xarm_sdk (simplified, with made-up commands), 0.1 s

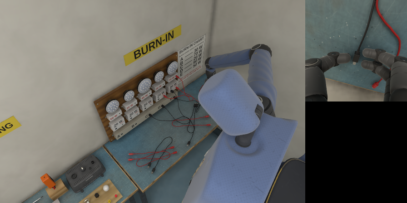R 538 -933 22, -5 -21 -98, 99 9 -7, 25, tips 0 -24 159, 15 24 160, -15 23 160. Base. Camera 8 395 1424, 47 -50 -73, -78 -61 -8
arm.set_servo_cartesian([537.7, -933.0, 21.6, -176.0, 11.6, 95.7])
arm.set_gripper_position(140)
arm.move_thumb(0.0, -24.3, 158.7)
arm.move_index(15.2, 23.5, 160.4)
arm.move_middle(-15.2, 23.0, 159.8)
base.move(0.0, 0.0, 0.0)

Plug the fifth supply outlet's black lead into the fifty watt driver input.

arm.set_servo_cartesian([537.8, -934.1, 5.4, -176.2, 11.7, 96.5])
arm.set_gripper_position(141)
arm.move_thumb(0.0, -24.8, 159.0)
arm.move_index(15.2, 23.2, 160.2)
arm.move_middle(-15.2, 23.8, 159.8)
base.move(0.1, 0.0, 0.0)
